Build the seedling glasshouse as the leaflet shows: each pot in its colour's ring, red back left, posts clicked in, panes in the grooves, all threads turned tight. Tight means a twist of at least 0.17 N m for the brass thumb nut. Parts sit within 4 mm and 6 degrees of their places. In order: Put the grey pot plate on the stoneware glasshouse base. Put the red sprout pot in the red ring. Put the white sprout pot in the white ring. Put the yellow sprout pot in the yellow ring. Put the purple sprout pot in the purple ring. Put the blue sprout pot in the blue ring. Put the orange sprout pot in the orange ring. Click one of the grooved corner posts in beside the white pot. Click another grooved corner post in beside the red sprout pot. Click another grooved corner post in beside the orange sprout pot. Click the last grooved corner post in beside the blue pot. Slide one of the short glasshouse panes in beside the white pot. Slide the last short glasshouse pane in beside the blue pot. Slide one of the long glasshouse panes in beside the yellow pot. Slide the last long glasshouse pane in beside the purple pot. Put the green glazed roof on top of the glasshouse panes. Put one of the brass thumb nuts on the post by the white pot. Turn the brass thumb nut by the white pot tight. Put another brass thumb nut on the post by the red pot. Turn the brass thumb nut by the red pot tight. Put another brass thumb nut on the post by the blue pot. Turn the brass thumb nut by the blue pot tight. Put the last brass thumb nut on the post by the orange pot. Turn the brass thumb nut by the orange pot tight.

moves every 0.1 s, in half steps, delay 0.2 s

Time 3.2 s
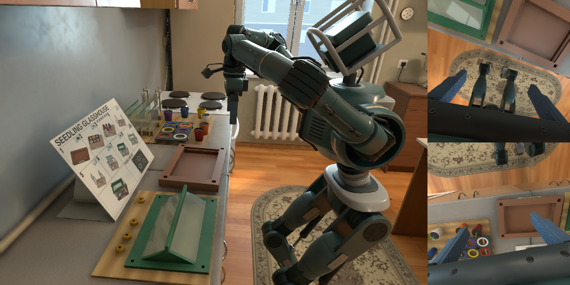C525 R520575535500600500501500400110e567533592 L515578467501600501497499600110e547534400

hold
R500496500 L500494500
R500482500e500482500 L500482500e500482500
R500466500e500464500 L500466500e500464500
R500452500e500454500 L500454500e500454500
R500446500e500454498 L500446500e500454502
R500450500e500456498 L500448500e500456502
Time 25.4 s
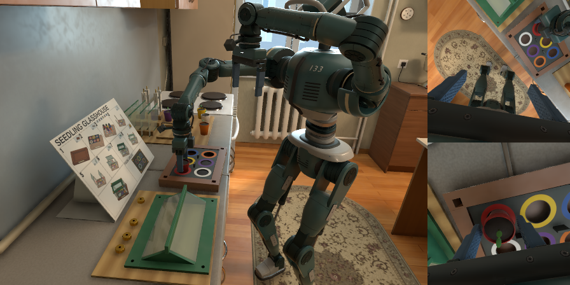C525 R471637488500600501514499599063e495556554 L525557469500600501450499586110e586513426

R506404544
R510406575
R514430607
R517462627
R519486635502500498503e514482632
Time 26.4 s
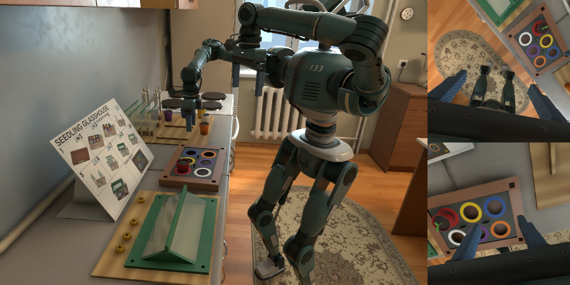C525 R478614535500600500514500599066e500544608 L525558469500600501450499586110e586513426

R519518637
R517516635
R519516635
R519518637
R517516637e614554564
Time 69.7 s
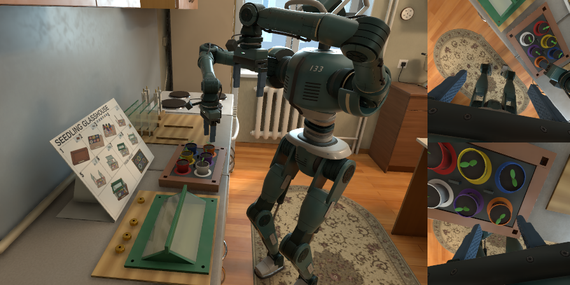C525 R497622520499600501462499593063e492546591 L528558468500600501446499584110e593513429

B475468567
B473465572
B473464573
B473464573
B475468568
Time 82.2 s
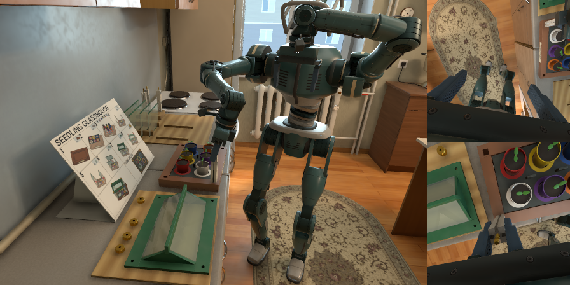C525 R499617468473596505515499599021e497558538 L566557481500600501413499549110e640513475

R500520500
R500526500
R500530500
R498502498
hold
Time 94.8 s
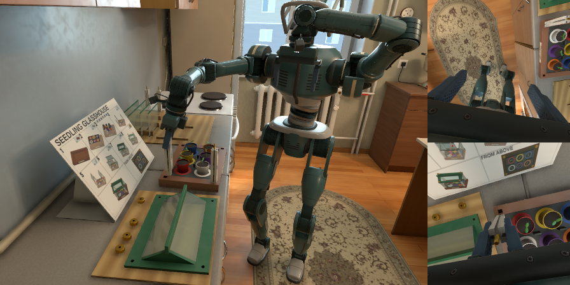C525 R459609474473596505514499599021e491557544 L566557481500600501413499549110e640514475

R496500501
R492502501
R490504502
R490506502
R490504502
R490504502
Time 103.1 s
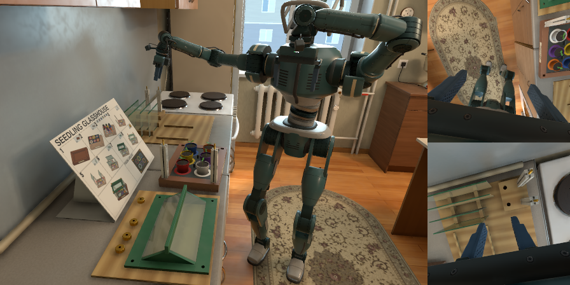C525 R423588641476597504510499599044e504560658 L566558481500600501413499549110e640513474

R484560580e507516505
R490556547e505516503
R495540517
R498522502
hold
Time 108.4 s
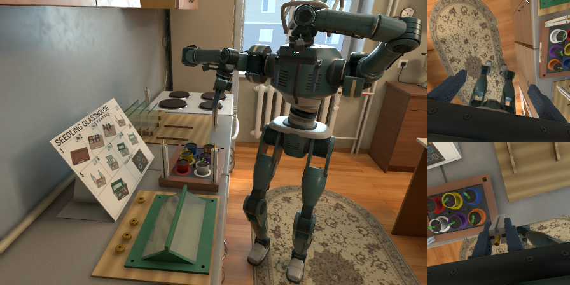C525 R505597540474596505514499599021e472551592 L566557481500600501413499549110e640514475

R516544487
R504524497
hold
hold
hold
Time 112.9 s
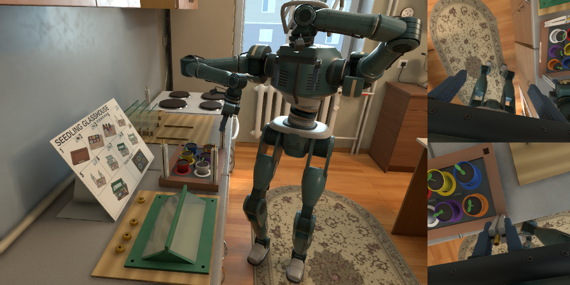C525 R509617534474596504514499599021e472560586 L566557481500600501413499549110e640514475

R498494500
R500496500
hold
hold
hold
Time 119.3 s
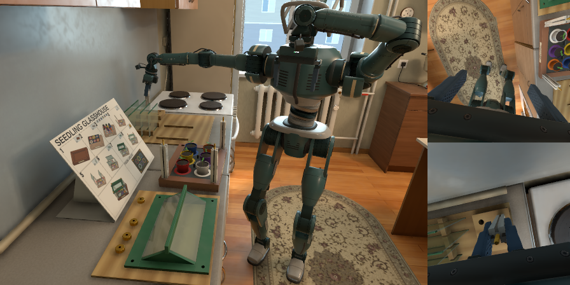C525 R402615661475597503509499600021e490560645 L566558481500600501413499549110e640514475

R510416480
R519402462
R533404439500502500500e525492526
R546422416e525500526
R555442400e523502524
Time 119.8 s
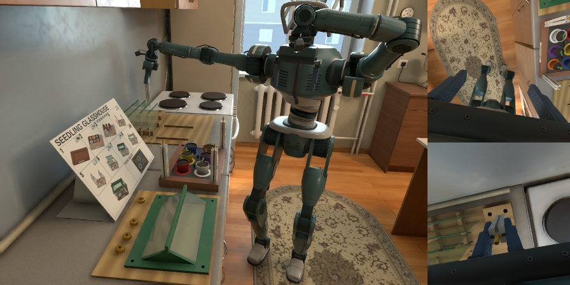C525 R406593653475597504509499600021e493556649 L566557481500600501413499549110e640514475

R561462391500502498500e520502519
R562476387e512504512
R562484387e505502505
R564488384e495502497
R564490384498502498500e488500490
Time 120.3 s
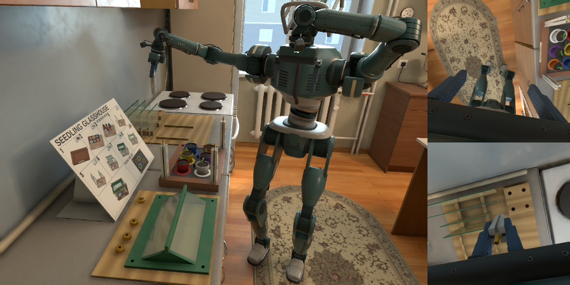C525 R421582625474597505511498599021e498556654 L566557481500600501413499549110e640514475

R566490382e476500480
R566488382e470500471
R564490382
R564490382500502498500
R564490382
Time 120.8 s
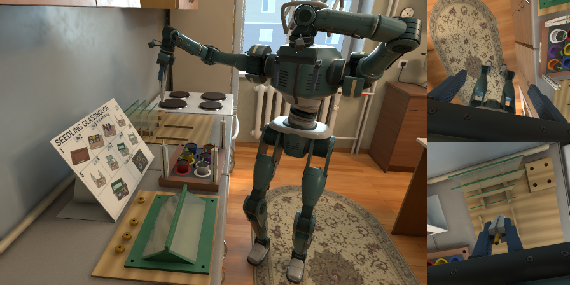C525 R438579595474596504512499599021e492556648 L566558481500600501413499549110e640514475

R564490384
R564492384498502498500
R562498387
R561516389
R558536394
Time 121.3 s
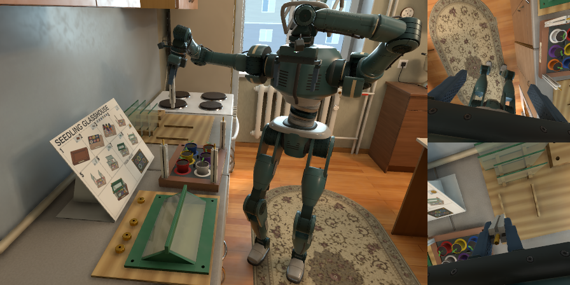C525 R455577564474597504514499599021e479555629 L566557481500600501413499549110e640514475

R550566409e479504433
R539590428500502500500e487510452
R528604452e493514473
R515604473
R508584488
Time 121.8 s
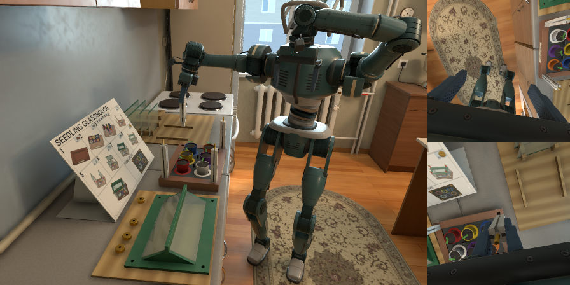C525 R467595542474596506515498599021e473557612 L566558481500600501413499549110e640514475

R504554497
R500524500
hold
hold
hold
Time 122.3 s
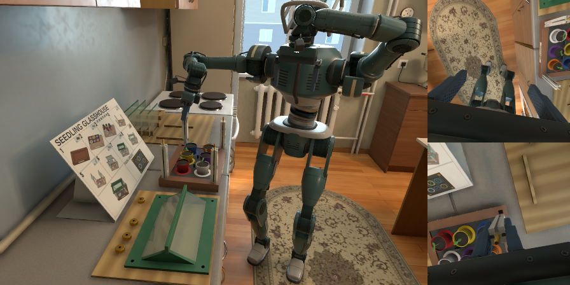C525 R468608540474596505515499599021e474559612 L566557481500600501413499549110e640514474

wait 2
R496502501
R494504501
R492506501
R492506501
R490508502
R492508501
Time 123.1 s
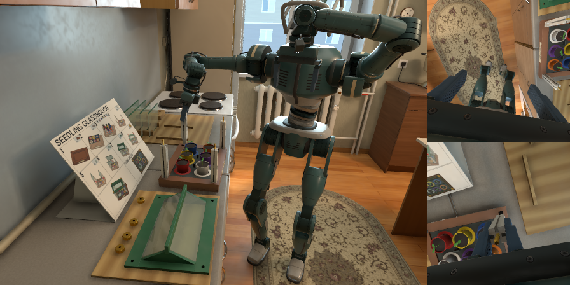C525 R466609541474596505515499599021e474559612 L566557481500600501413499549110e640514474

R494508501
R496508501500498500500
R498510500
R498512500
R500512500
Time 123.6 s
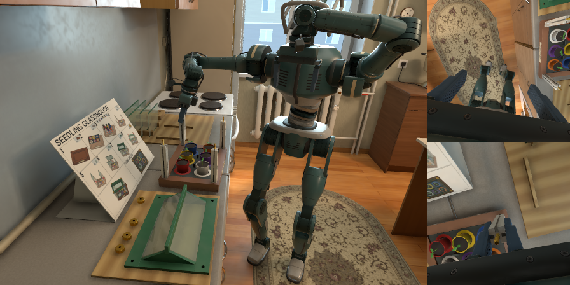C525 R465611541474596505514499599021e474560613 L566557481500600501413499549110e640514474

R500510500
R500510500
R500510500
R500512500
R500512500
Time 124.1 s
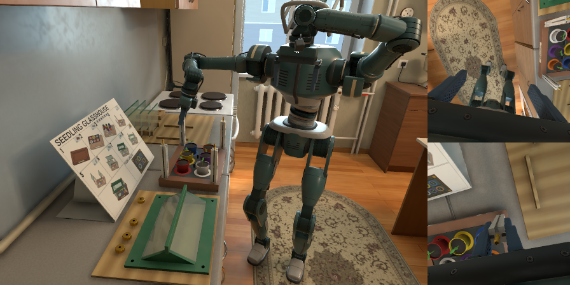C525 R465614541474596505514499599021e474560613 L566557481500600501413499549110e640514474

R500510500
R500510500
R500512500
R500512500
R500516500
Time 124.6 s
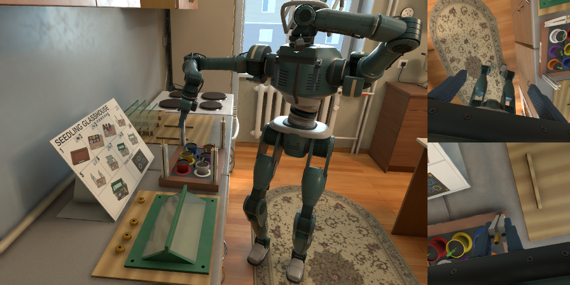C525 R465617541474596505514499599021e474561613 L566557481500600501413499549110e640514474

R500520500
R500526500
R500528500
R498502500
hold
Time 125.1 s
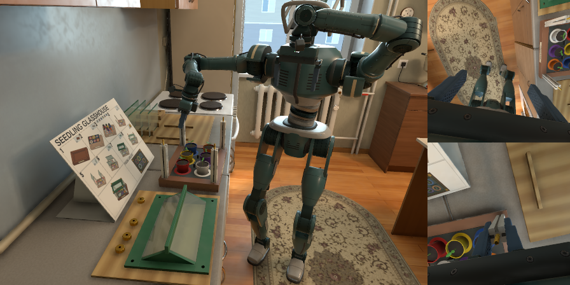C525 R465617541473596505514499599021e474561613 L566557481500600501413499549110e640514474

hold
hold
hold
hold
R500498500
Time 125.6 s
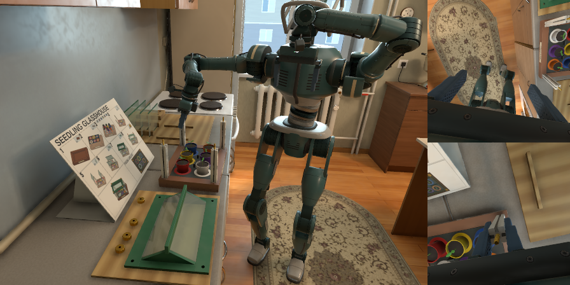C525 R465617541474596505514499599021e474561613 L566557481500600501413499549110e640514475

R500494500
hold
hold
hold
R500500500500500500500
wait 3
R500498500500500500523
R500496500
R500494500
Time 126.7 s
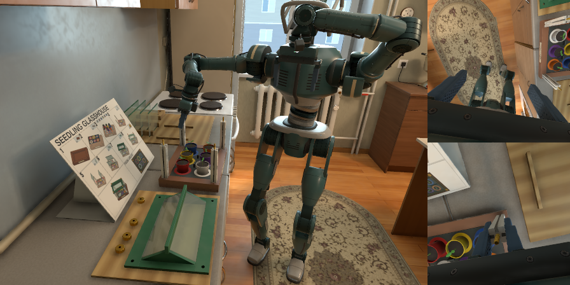C525 R465617541474596505514499599021e474561613 L566557481500600501413499549110e640514475

hold
hold
hold
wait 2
R500492500
R500474500
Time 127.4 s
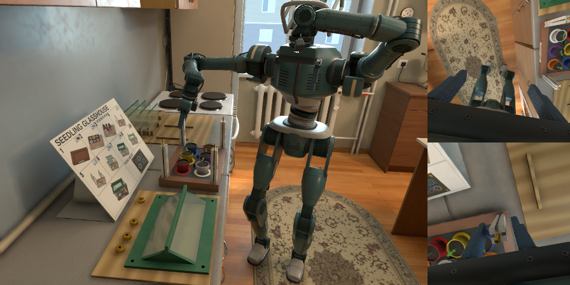C525 R465616541474596505514499599044e474561613 L566557481500600501413499549110e640514474

R498450502500498500500
R495422505500494500500
R483412519500482500500
R460428548501460504500
R439460576499438506500
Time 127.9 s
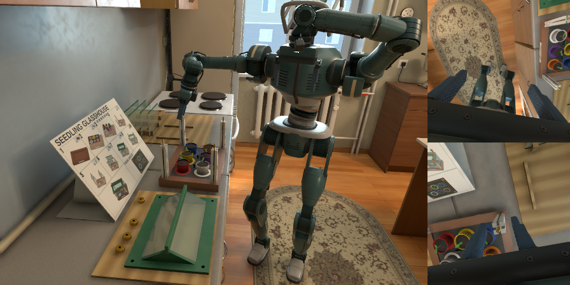C525 R463601542474596503508499600044e474558615 L566558481500600501413499549110e640514474

R427488591499426506500
R426506593498422509482
R429518588496422509500e570486601
R431522588496422509500e564496580
R434524585495426507500
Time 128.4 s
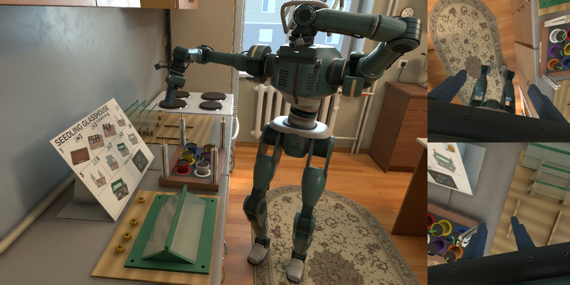C525 R445598565473595483446500584034e489553644 L566558481500600501413499549110e640514474

R436526583495428505500
R436526585495428505500
R438526585493428505500
R447522575492436503500
R463516554496452503500
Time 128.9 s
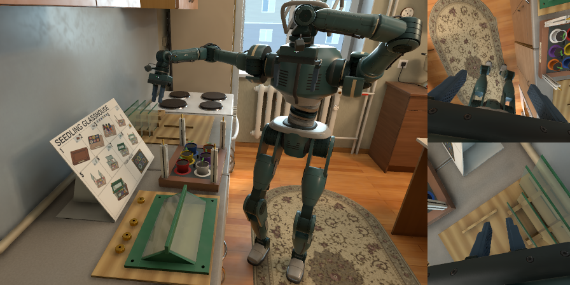C525 R428605588488592463405501533026e496554652 L566557481500600501413499549110e640514474

R481508528498472502500e483512487
R492504512
R498502502500496500500
R500500500
R500500500
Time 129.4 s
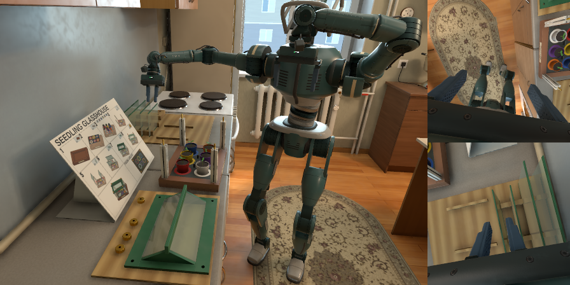C525 R423607596497591459400501509026e493556649 L566557481500600501413499549110e640514475

hold
R500508500
R500526500500502502500
R500546500501502504500
R500566502503500504500
R500570500501500504500
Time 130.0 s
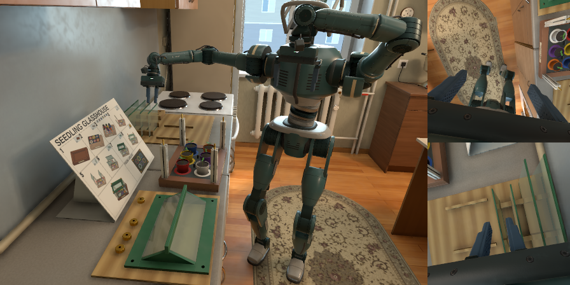C525 R423611596496591459400500509026e493556649 L566557481500600501413499549110e640514475

R500554500
R502532500
R500512502
hold
R500500500
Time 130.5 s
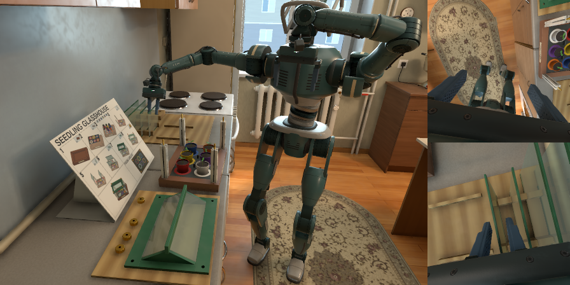C525 R423624597494591460400498509026e493556648 L566557481500600501413499549110e640514475

R500500500500500500474
hold
hold
hold
hold
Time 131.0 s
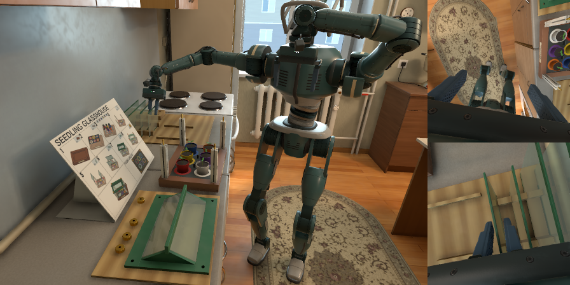C525 R423624597494591460400498509011e493556648 L566557481500600501413499549110e640514475

hold
hold
hold
R500484500
R500464498
R502442498e508502509
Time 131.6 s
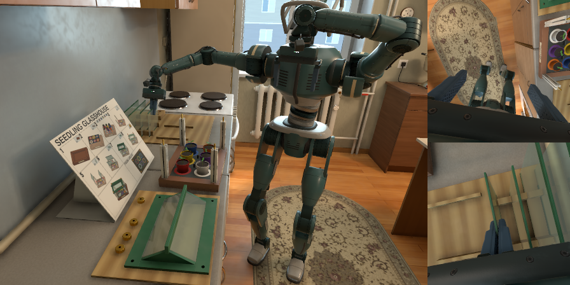C525 R423623597494591460400498509003e493556648 L566557481500600501413499549110e640514475

R505424493500502500500
R509402474500510500500
R518390454500516500500
R530396429500524500500
R538410410500532500500e488498488
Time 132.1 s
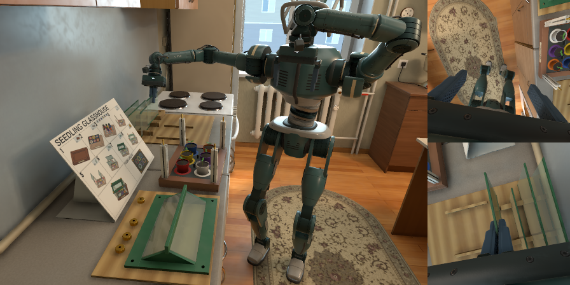C525 R425602591491591460401498516003e495555650 L566557481500600501413499549110e640514475

R542432397500538500500e477502476
R544444386498542500500
R548460385498542498500
R550466383498542498500
R551468381498544498500
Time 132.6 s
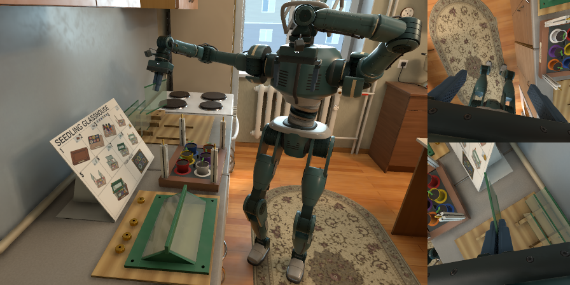C525 R436584564478591466413497549003e488554642 L566558481500600501413499549110e640514475

R551470381498544498500
R551470381498544498500
R551468381498546500500e456496362
R551468383500546500500e469486353
R550468385500544500500
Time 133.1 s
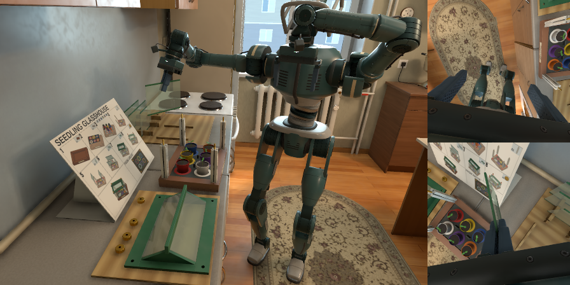C525 R449575531466591477439498579003e474555613 L566557481500600501413499549110e640513475

R551470383498544500500
R553470382498542500500e518450356
R555472382498542500500e536420367
R555474382498544500500e556412372
R556486384498544500500e573422377
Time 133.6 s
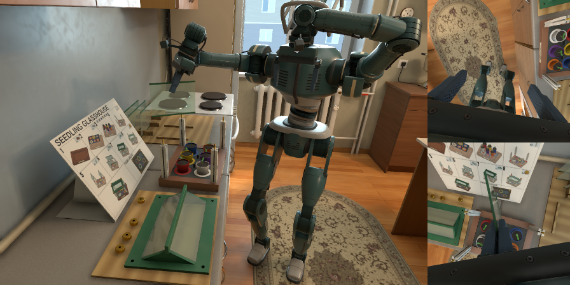C525 R463567500459591492476497597003e476544574 L566557481500600501413499549110e640514475

R552502387498542500500e587446376
R545532402498536500500e581486389
R534558422498528500500
R518564456498516500500
R507552482
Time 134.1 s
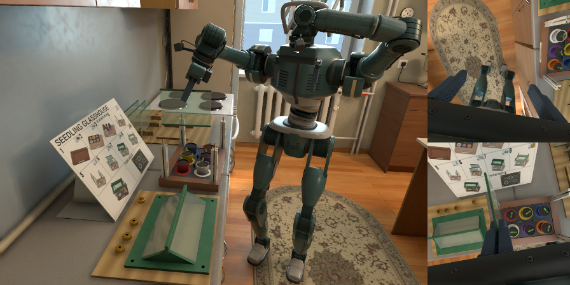C525 R476571473457590507512498599003e496534543 L566558481500600501413499549110e640514475

R501530496
R500510500500500498500
hold
hold
R498510502
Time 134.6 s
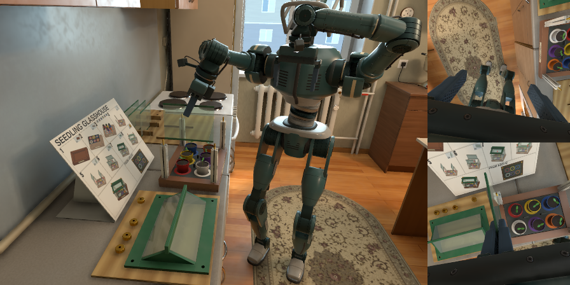C525 R477578471458590507514499599003e497538541 L566557481500600501413499549110e640514475

R499520504500502500500
R498526502
R500528500
R500528500
R500528500
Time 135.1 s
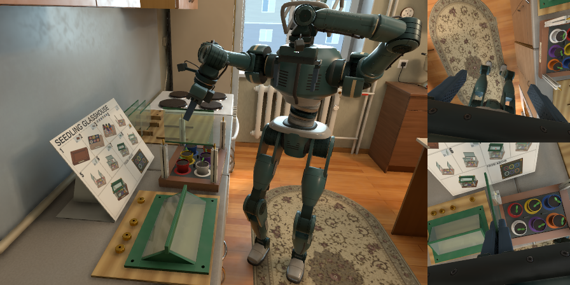C525 R477584471458590508515499599003e496540541 L566557481500600501413499549110e640514475

R500526502
R500520502
R500510502
hold
hold
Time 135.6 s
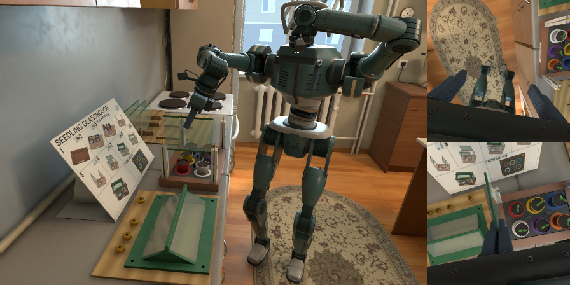C525 R477589471458590507515499599003e495543542 L566557481500600501413499549110e640514475

R500516500
R500534500
R500554500
R500568502500500500500
R502578502
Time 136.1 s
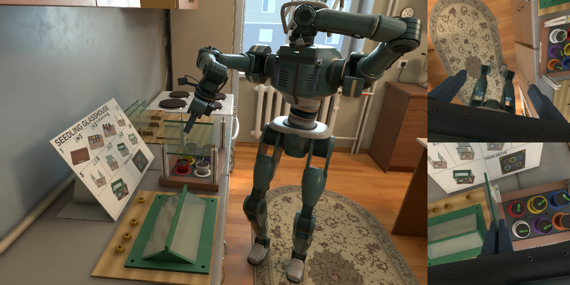C525 R476596471458590507515499599003e494546542 L566557481500600501413499549110e640514475

R502576500
R500566500
R500550502
R500532502
R500520500
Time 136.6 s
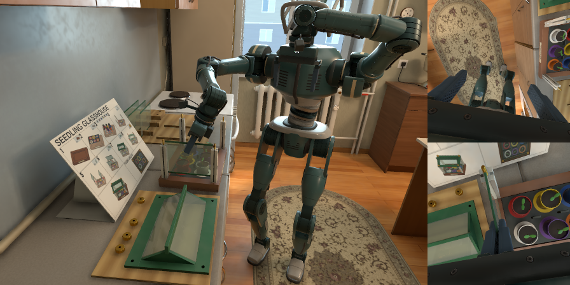C525 R477615471458590507514499599003e493555541 L566557481500600501413499549110e640514475

R500510500
R502504502500500500523
hold
R500502500
hold
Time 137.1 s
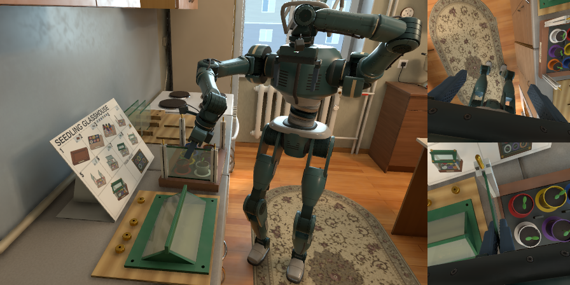C525 R477618471458590507514499599015e493557541 L566558481500600501413499549110e640514475

hold
hold
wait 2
R500482500
R499460504
R491428516500494500500
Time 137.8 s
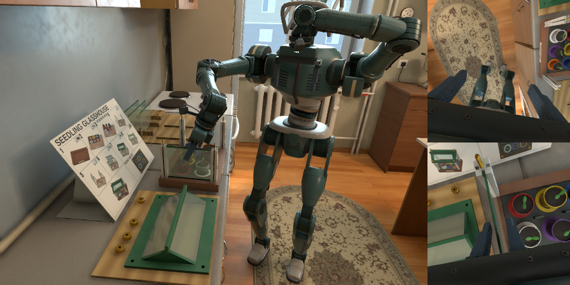C525 R477617471457590507514499599026e493556541 L566557481500600501413499549110e640514475

R482408532500488500500
R466410559500478500500
R455430586500468500500
R444458602500462500500
R441484609502460498500
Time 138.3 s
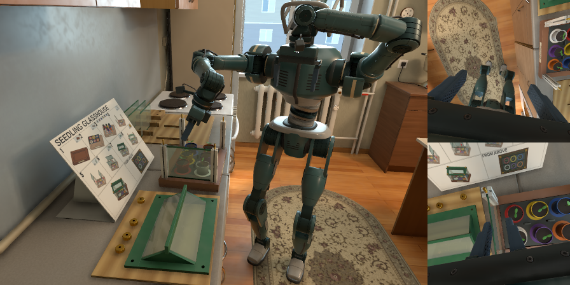C525 R472597480457590502502499600026e482546557 L566558481500600501413499549110e640514475

R440502613502458498500e456508646
R440512613500458500500e471514652
R442518613500458500500e487524649
R442518613502458500500e502526642
R441516611502458500500
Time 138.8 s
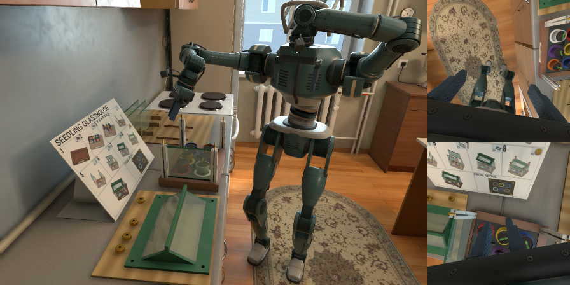C525 R456595510460591486465499594026e472548596 L566557481500600501413499549110e640514474

R443516610500458500500
R443516612500458500500
R443516612500458500500
R442518615502458500500
R443516612502458502500
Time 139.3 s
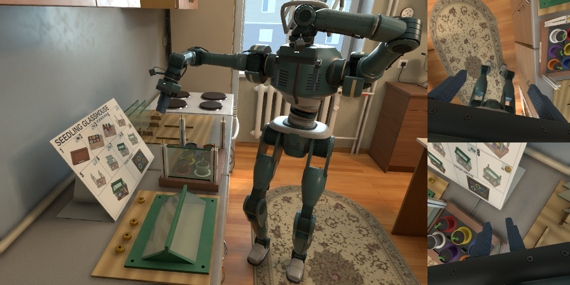C525 R441600540470591472432500573026e480556630 L566557481500600501413499549110e640514475

R442516615500458502500
R443516612500458500500e532518541
R444518614500458500500e521516527
R445518612500458500500e510510512
R447516609500458502500e500504500
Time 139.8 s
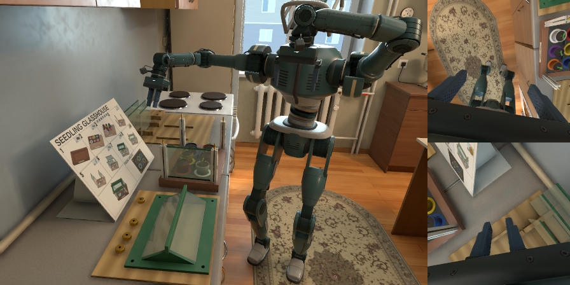C525 R426604570483591462409500542026e489561644 L566557481500600501413499549110e640514474

R451514599500462502500
R465512574502472502500
R478508547502482500500
R490502520
R495500507
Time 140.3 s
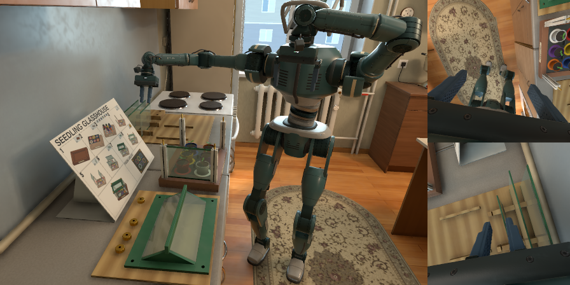C525 R414608595496591459401501512026e487560642 L566557481500600501413499549110e640514474

R500500500500498502500
hold
hold
R498518500
R498538500502502502500
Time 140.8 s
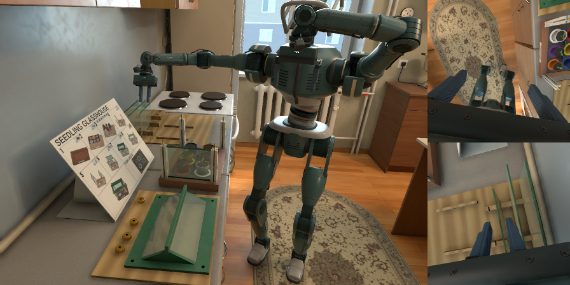C525 R414608597497591459400500509026e487560641 L566557481500600501413499549110e640514474

R498558500
R500568500501500504500
R500558500
R500538500
R500518500
